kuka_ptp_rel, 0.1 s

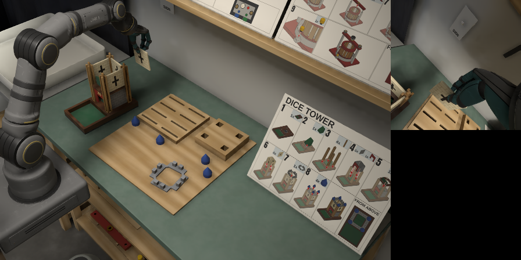R joints -12 23 6 81 -15 43 23, 586 141 276, -3 1 -100, 100 2 -3, 2, tips 12 32 104, 18 47 104, 4 47 101. Torso joints 577. Base. Camera -201 -939 1119, 51 53 -68, 71 -70 0

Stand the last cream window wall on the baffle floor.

PTP_REL {A1 -3.20, A2 -1.95, A3 0.16, A4 1.81, A5 -2.22, A6 1.38, A7 4.48}
GRIP(0.6)
